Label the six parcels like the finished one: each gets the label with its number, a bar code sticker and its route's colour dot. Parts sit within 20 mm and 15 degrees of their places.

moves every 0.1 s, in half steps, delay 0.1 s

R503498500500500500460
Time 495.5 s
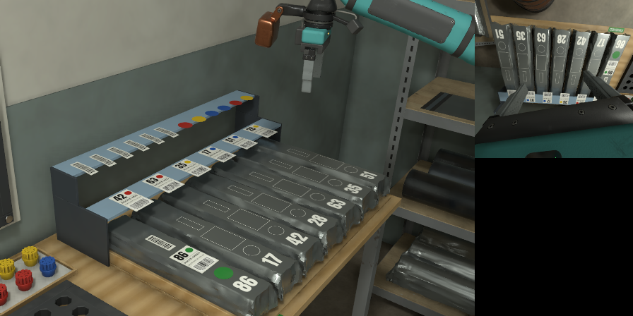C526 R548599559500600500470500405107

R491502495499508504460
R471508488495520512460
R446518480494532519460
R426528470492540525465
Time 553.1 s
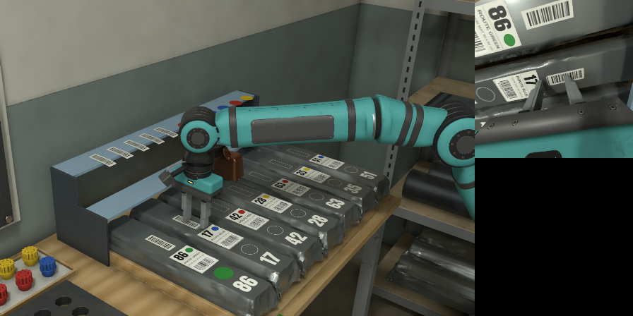C526 R484673529493600504418492557040

R408398523530500545500
R393406529531500546500
R383414533531502546500
R376422535531500546500
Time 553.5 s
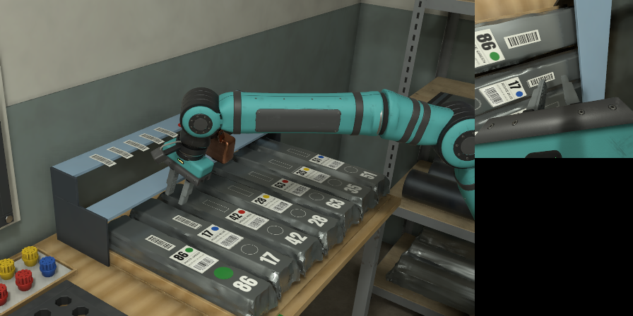C526 R467657534469593522424462553030

R372432540531500546500
R368442544533500547500
R366456550533500547500
R369468553531500546500
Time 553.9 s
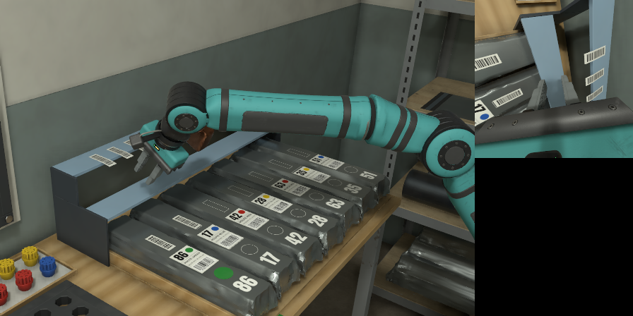C526 R447649540449578536436438544030

R387482550527500542500
R414494544524500537500
R448498529517500526500
hold
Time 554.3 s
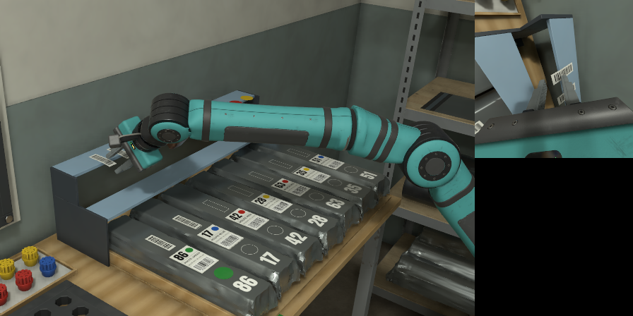C526 R434648546437565544447424537030

hold
hold
R500496503
hold
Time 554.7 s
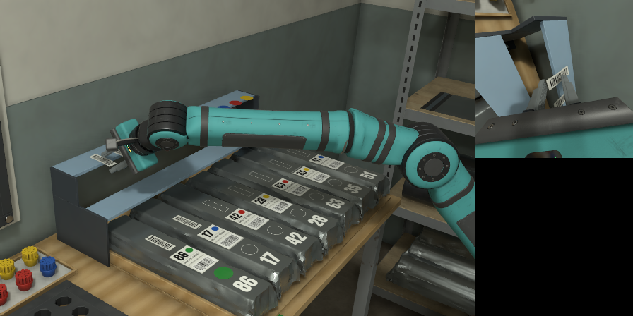C526 R433649547436562545449421535030

R502494501
R504488501
R506482500499500502470
R506482500
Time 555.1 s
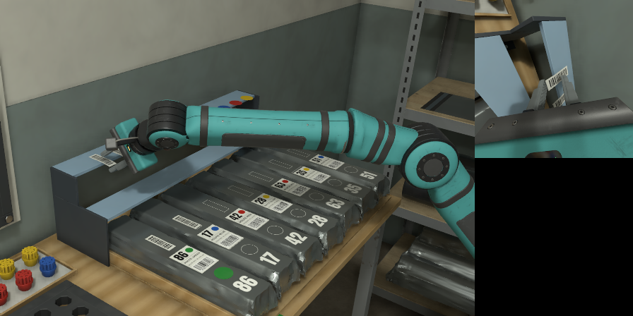C526 R433647546435562545449421535009

R504486501
R503492503500500500500
R503490503
R503476503
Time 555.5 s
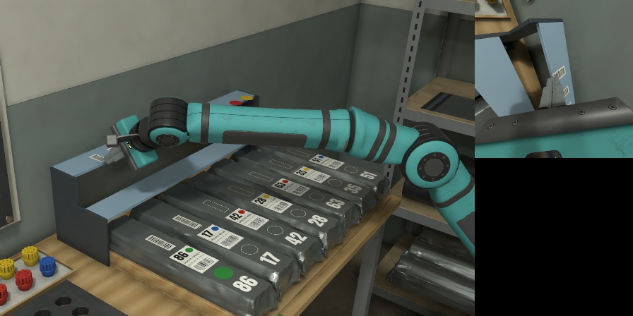C526 R433646547435562545449421535000

R500458503
R499440504
R503432503
R535444496498500499500
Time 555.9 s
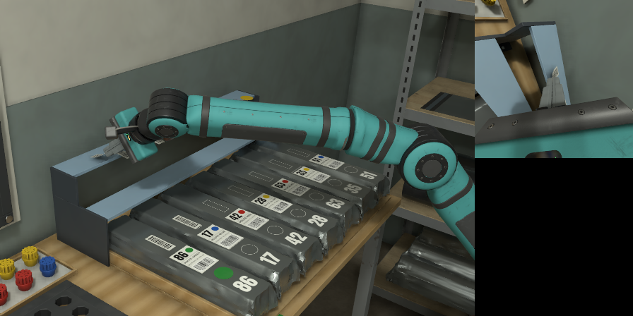C526 R433638547435562545449421535000

R574460488497500497500
R614484488
R639504496498500496500
R648526507497500495500
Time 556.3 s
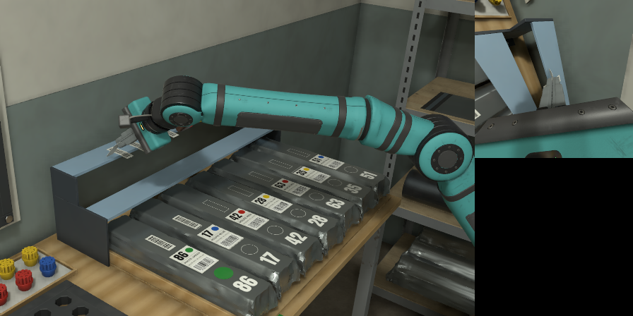C526 R446636545436563544449422536000

R650542514495500493500
R650552520495500493500
R648558523495500493500
R643566524
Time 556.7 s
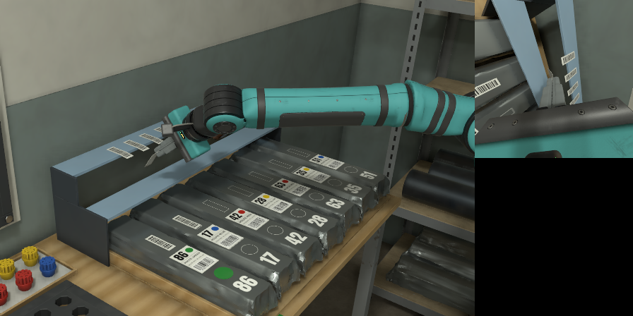C526 R468643548438565543447424537000

R639572526495500493500
R634582526
R624588526495500493500
R598584522
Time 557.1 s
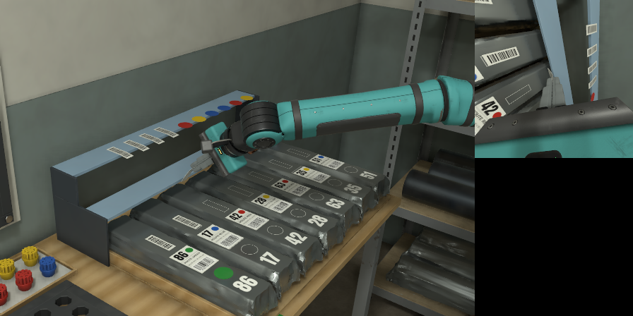C526 R490656552439568542444426539000

R568574517497500495500
R537550509
hold
hold
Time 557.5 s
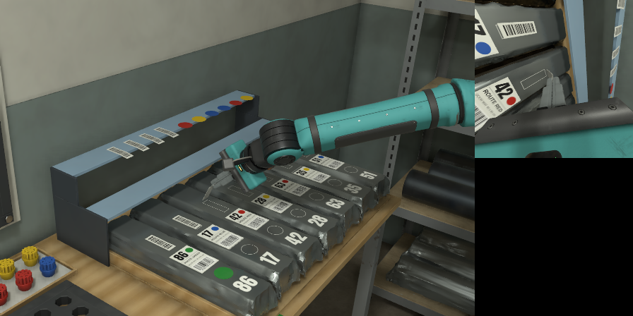C526 R496665553440569541443428539000

hold
R504498501
hold
R506500500498500499500
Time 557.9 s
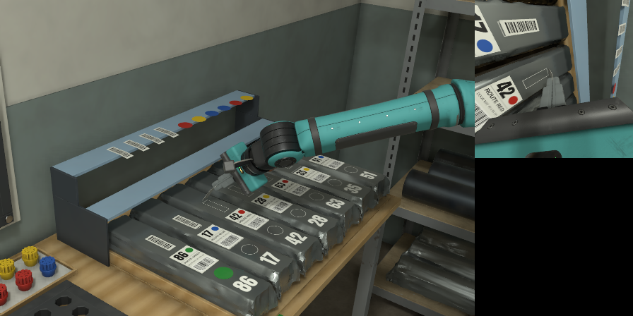C526 R496665553441569541443428540000

R512512495492500488500
R523526488484500478500
R527542484478500470500
R527554484478500467500
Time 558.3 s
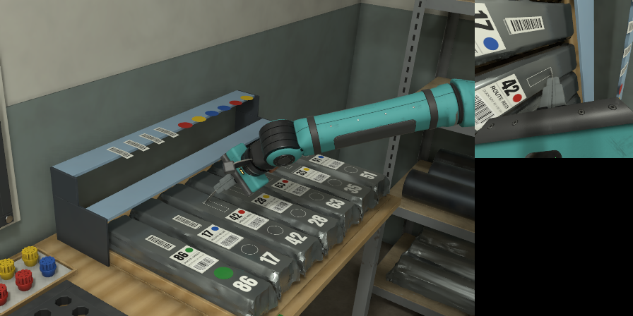C526 R499669552448578536436437545000

R519550487479500469500
R511540494481500473500
R504520498480500472500
R500506503478500467514
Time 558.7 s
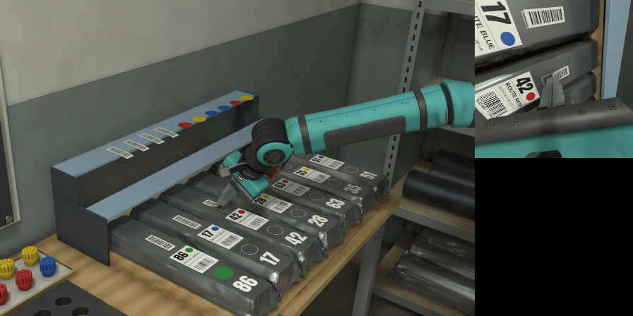C526 R500675551459587528429451550000

R500502503473500464500
R502502501472500459519
R503506500469500457500
R504506498469500457504
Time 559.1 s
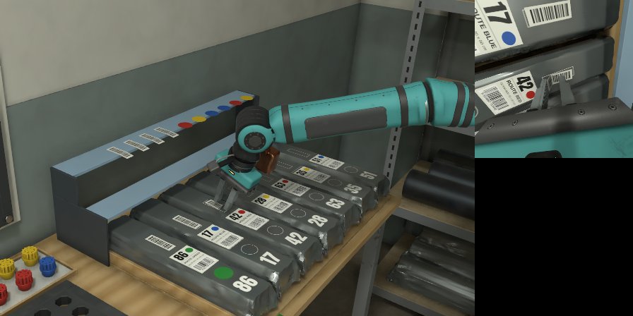C526 R500676551478596516421473555021

R505510497469498457500
R508512497470498458500
R508510497477500469500
R505508497486500480515
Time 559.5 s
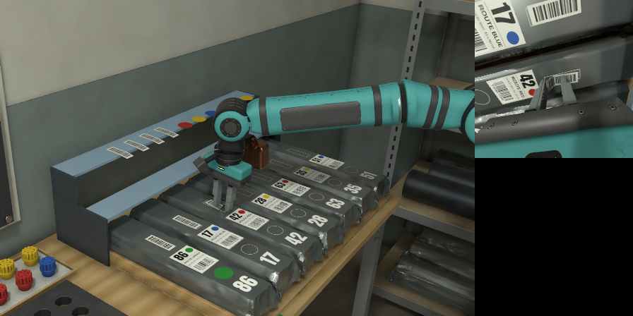C526 R501678550501600499418501557034

R504502498494500492500
hold
hold
R492478501508500512500
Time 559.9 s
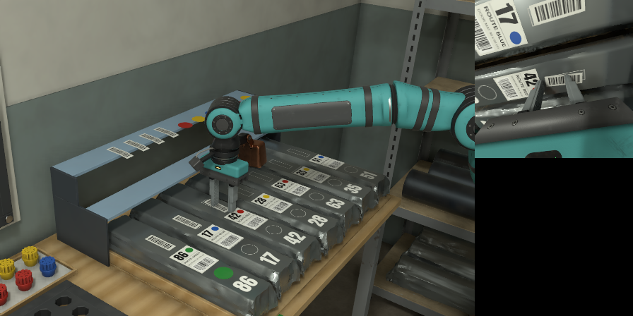C526 R501678550503600498418503557041

R476448500517500526500
R448418499525500538500
R422398498530500542490
R397400500530500545500
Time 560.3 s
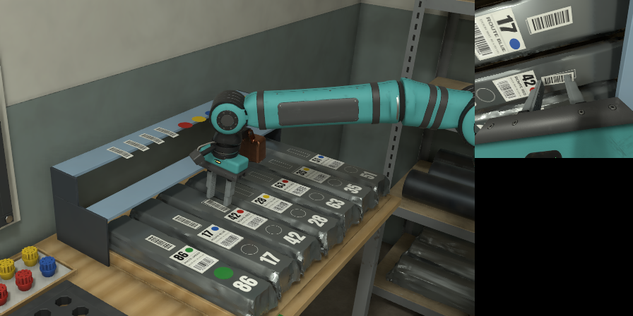C526 R493667550485598510419482556030

R380406501531500546500
R368414505531500546500
R362422507531500546500
R356432513531500546500
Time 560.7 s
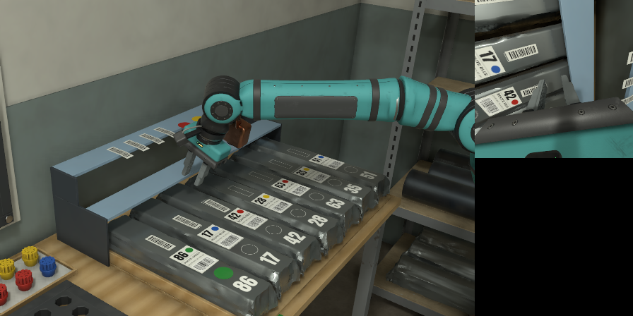C526 R476656550466591524425459552030

R353442520533500547500
R352456527532500549500
R355470535530500548500
R376484538527500542500
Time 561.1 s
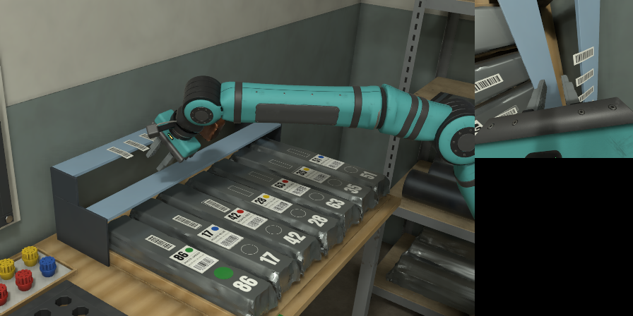C526 R451648554445574539439432542030

R405494536524500537500
R442498527
hold
R491500508505500507500
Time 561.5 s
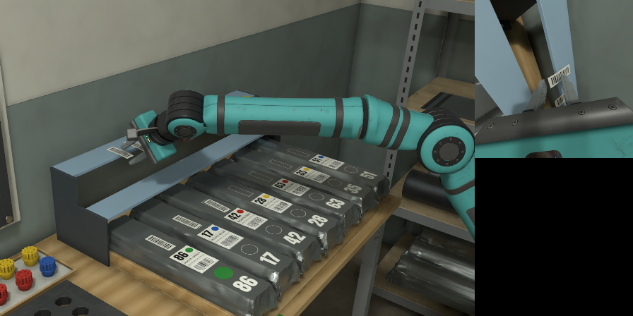C526 R441648558436563544449422536030

hold
hold
hold
R503488503
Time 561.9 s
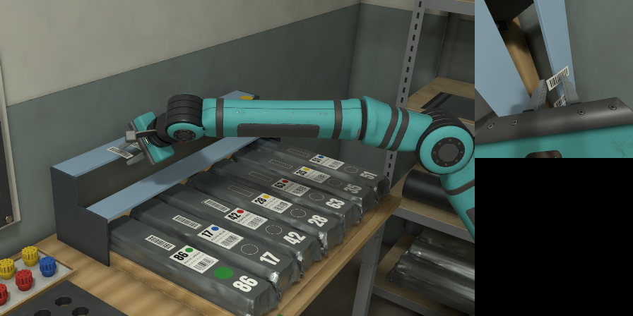C526 R441649558436562545449422535030

R506480502500500500470
R506480502
hold
R499494504
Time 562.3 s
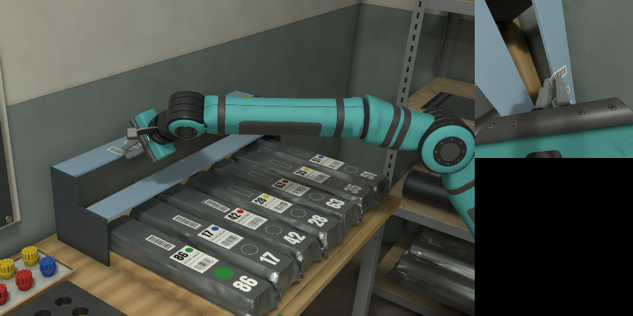C526 R441646558436562545449422535000

R500496503
R502478501
R500460503
R499440504
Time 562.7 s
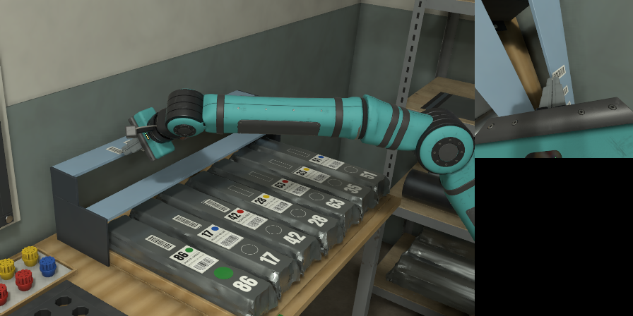C526 R441645558436562545449422535000

R505430504
R535440499
R572456494498500499500
R610480498497500497500
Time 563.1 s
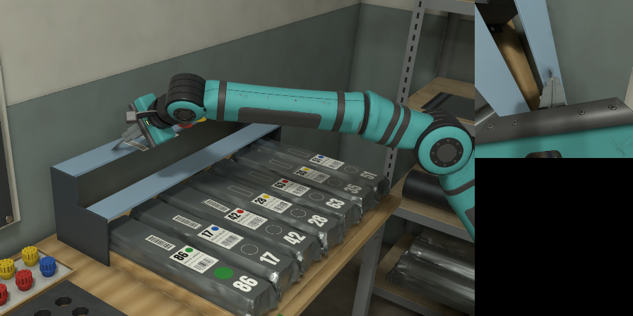C526 R444636558436562545449422535000

R632500507
R642520520495500496500
R644532527
R642540531497500495500
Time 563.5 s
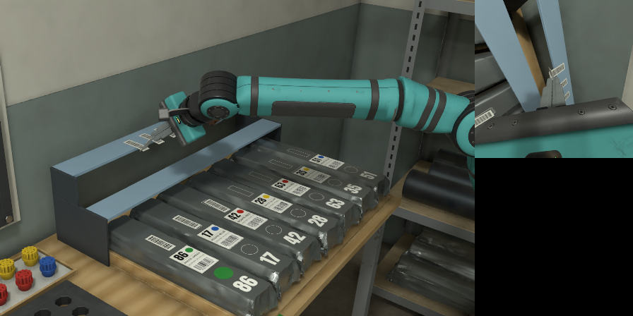C526 R467638561437564544448423537000

R643544534497500495500
R640550537497500495500
R637554540497500495500
R635558540497500495500
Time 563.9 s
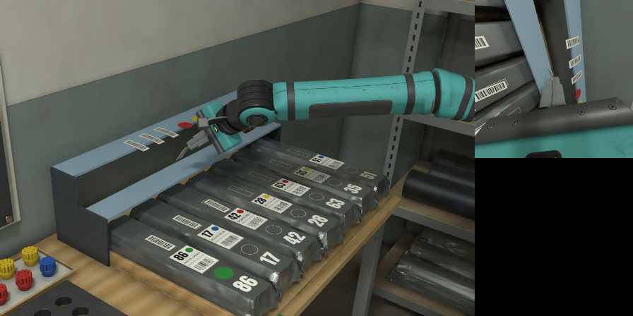C526 R485645565438566543446424538000

R632564541495502493500
R626572541
R617578539497502495500
R593576531497500495500
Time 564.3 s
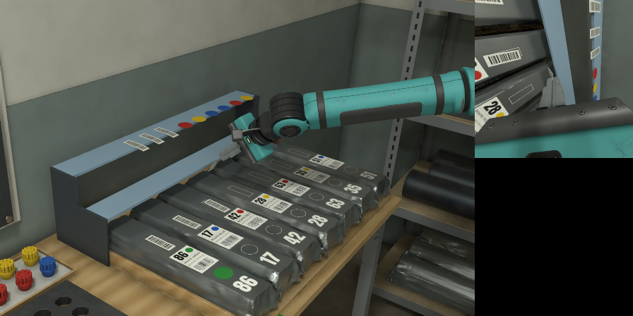C526 R506657572440568542445427539000

R565568522
R538546512
hold
hold
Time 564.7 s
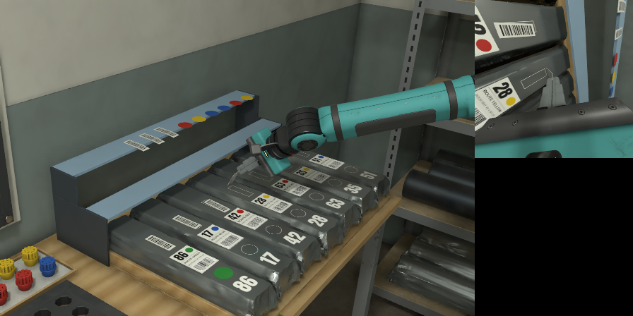C526 R511665574441569541443428540000

hold
hold
hold
hold
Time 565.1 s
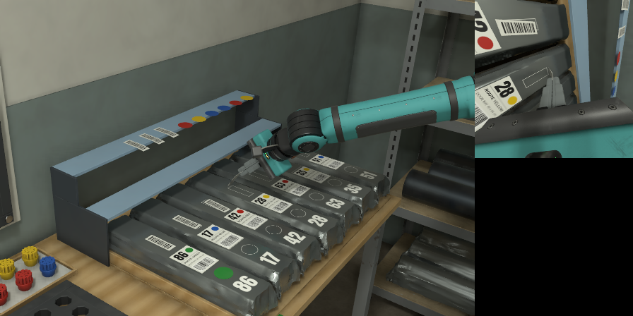C526 R512665574441569541443428540000

hold
R501498498
hold
hold
hold
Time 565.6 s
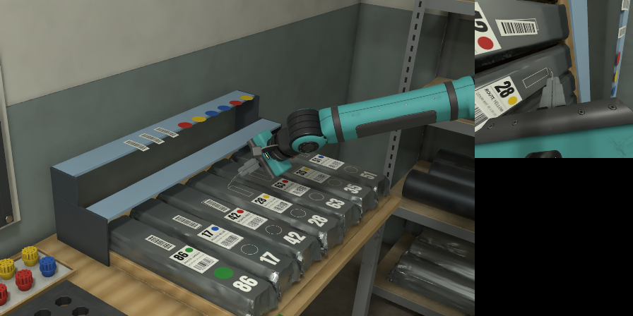C526 R512665574441569541443428540000

R511512494492500488500
R522528487484500478500
R526546483478500470500
R526554483478500467500
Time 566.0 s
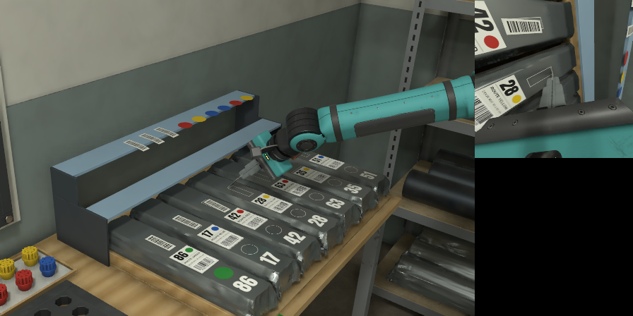C526 R514669572448578536436437545000

R519550487478500470500
R511538494480500472500
R504520498478500470500
R499508502478498467514
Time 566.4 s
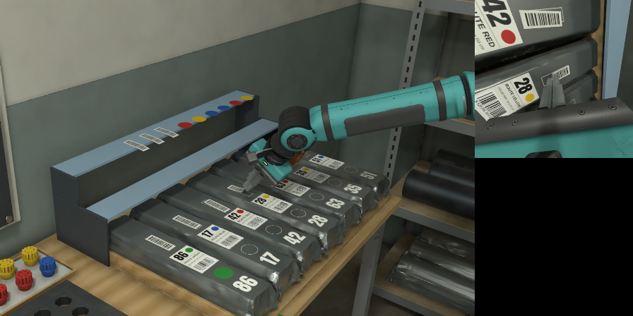C526 R516675571460587528429451550000

R499502502475498462500
R500504500472498459518
R501506498470500458500
R501508498469500457505
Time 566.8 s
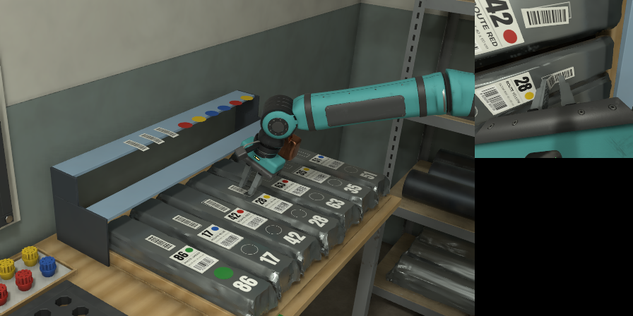C526 R516676571481597514420477556026

R505512497469500457500
R507514495470500458500
R508510497477500469500
R505506497486500483514
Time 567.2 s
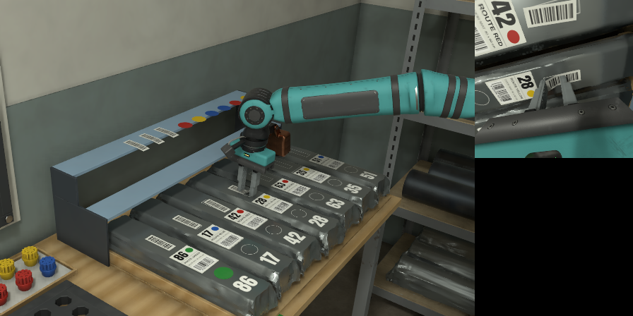C526 R516678571501600499418501557034

R504504498494500492500
hold
hold
hold
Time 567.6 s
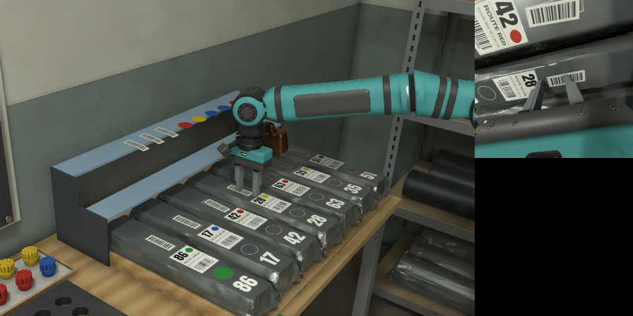C526 R516678570503600498418503557040

R493480496508500509500
R478454494516500522500
R451426489522500533500
R425406482525500538490
R402406481527500539500
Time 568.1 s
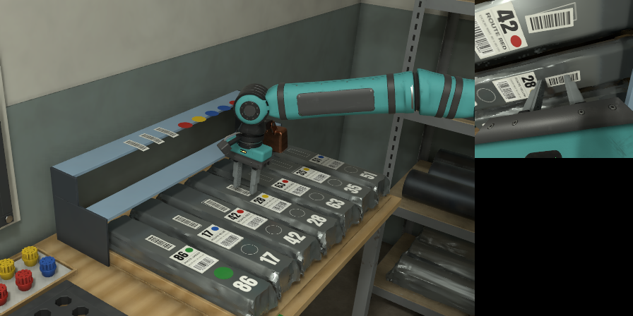C526 R511670569490599507419488557032

R385414479527500539500
R377422480528500541500
R373428482528500541500
R367434485528500541500
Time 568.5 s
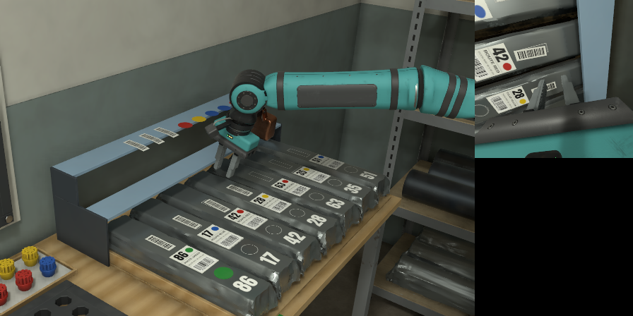C526 R495659567473594519422467554030

R365442488528500541500
R359450494527500542500
R358456501527500542500
R356468510527500542500
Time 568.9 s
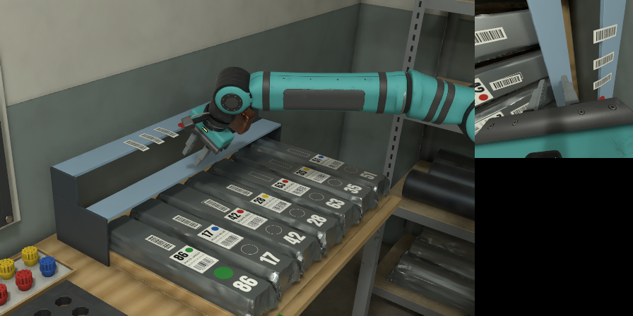C526 R472650565453582533433442547030

R361478519527500539500
R381490527524500537500
R410498527521500531500
R446502522514500523500
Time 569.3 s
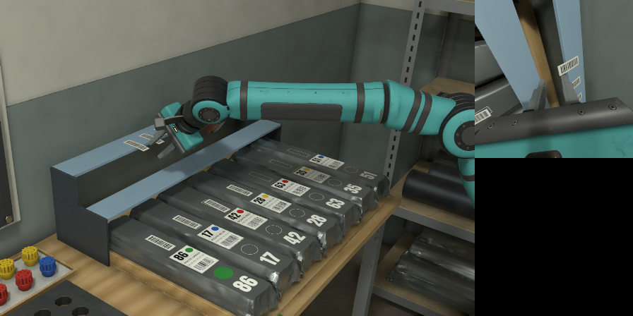C526 R452648568439567543445426538030

hold
hold
hold
hold
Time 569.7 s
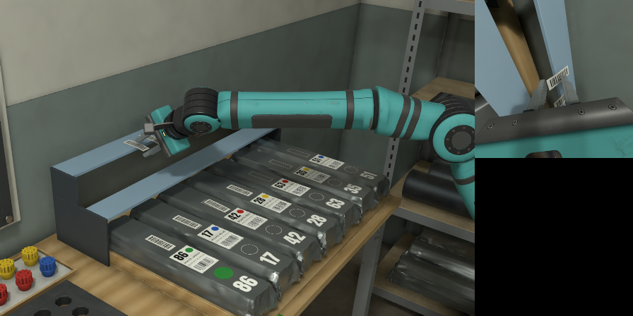C526 R449649569436562545450421536030

hold
R502496501
hold
R503488500
R504482501500500500470
R504480501
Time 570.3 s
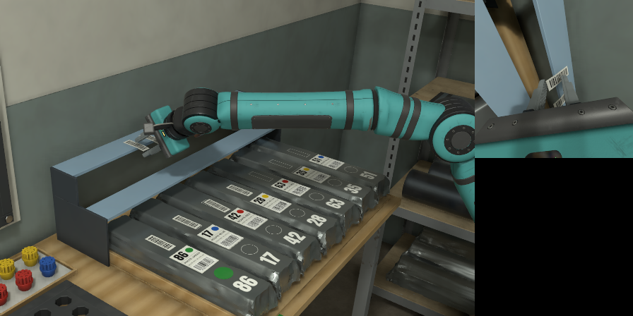C526 R449648569435562545450421536025

hold
hold
R504492501
R503478503
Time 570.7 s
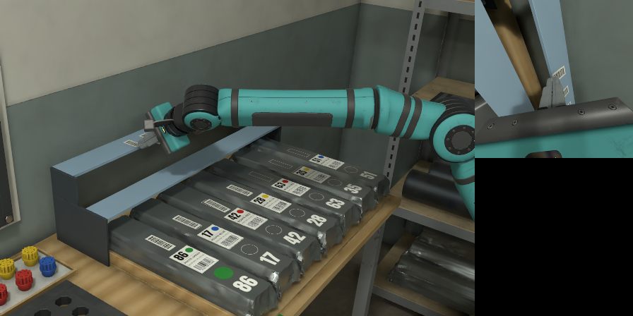C526 R449646569435562545450421535000

R500458503
R499440504
R502434504
R533442502498500499500
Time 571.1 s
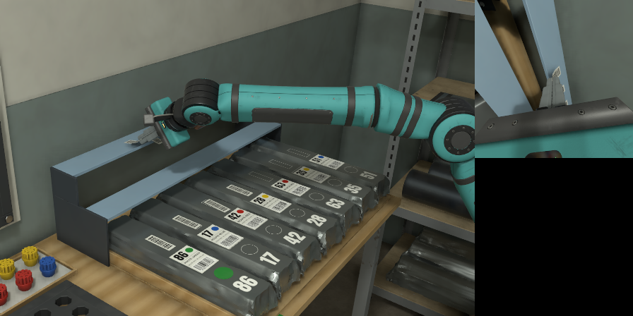C526 R449640570436562545450421536000

R569456500
R605478507497500497500
R627496518
R634514532498500496500
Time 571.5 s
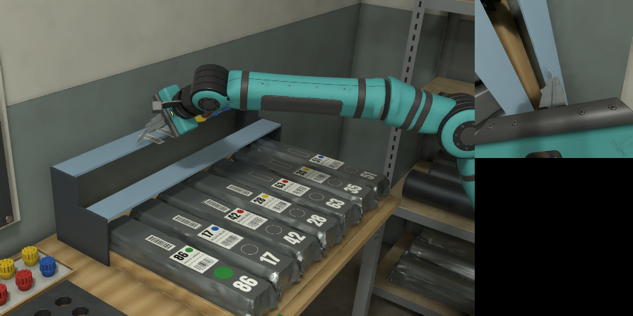C526 R461635570436563545449422536000

R636524539497500495500
R635532543
R635536546497500495500
R632540549
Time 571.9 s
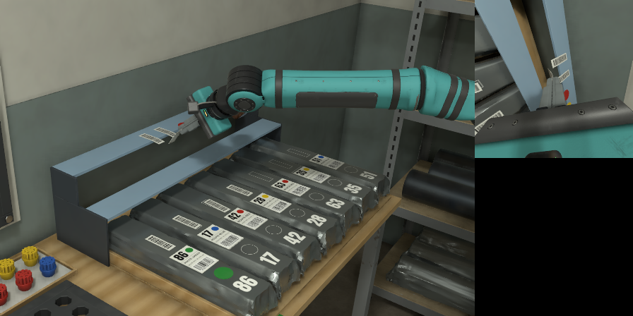C526 R481640576437564544447423537000

R631542551497500495500
R628546551497500495500
R627550552497500495500
R624554552497500495500
